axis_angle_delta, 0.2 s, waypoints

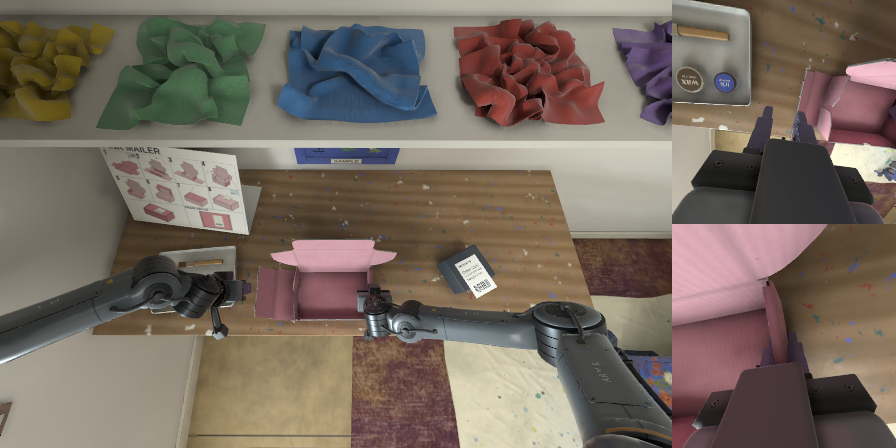R 349 -109 23, 48 0 -88, 0 -100 0, 14. L 329 259 166, 21 -9 -97, 0 -100 9, 32. Base. Camera 216 0 937, 36 0 -93, 0 -100 0

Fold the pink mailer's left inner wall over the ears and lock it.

right position: 0.1 -0.1 -1.2; rotation: -0.04 -1.00 0.00 1.6; gripper: 1.3
left position: 0.0 0.1 0.0; rotation: 0.57 0.75 -0.35 0.1; gripper: 2.9
base: 0.0 0.0 0.0
